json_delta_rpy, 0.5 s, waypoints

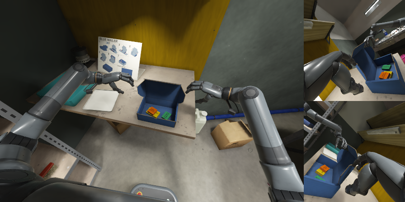R 575 -150 1031, 26 53 -81, 35 73 59, 62, tips 17 7 123, 27 86 125, 6 86 125, -16 86 121. L 587 223 1034, 18 -56 -81, -36 73 -58, 63, tips 16 -7 124, 27 -86 125, 6 -86 125, -16 -86 121. Base. Head 8 48. Camera 128 11 1457, 66 9 -74, 14 -99 0

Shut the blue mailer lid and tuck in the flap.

{"right": {"position": {"x": 15.7, "y": 15.2, "z": 39.6}, "rotation": {"roll": 9.0, "pitch": -4.3, "yaw": 0.9}, "thumb": {"thumb_x": 0.1, "thumb_y": -0.3, "thumb_z": 0.0}, "index": {"index_x": -0.1, "index_y": 0.2, "index_z": 0.0}, "middle": {"middle_x": 0.0, "middle_y": 0.2, "middle_z": 0.0}, "ring": {"ring_x": 0.1, "ring_y": 0.2, "ring_z": 0.0}}, "left": {"position": {"x": 32.6, "y": -23.3, "z": 37.3}, "rotation": {"roll": -10.4, "pitch": -8.4, "yaw": -11.1}, "grip": 0.66, "thumb": {"thumb_x": 0.1, "thumb_y": 0.6, "thumb_z": 0.0}, "index": {"index_x": 0.1, "index_y": -0.2, "index_z": 0.0}, "middle": {"middle_x": 0.0, "middle_y": -0.2, "middle_z": 0.0}, "ring": {"ring_x": 0.1, "ring_y": 0.6, "ring_z": 0.0}}, "base": {"forward": 0.1, "left": 0.0, "turn_left": 0.0}}
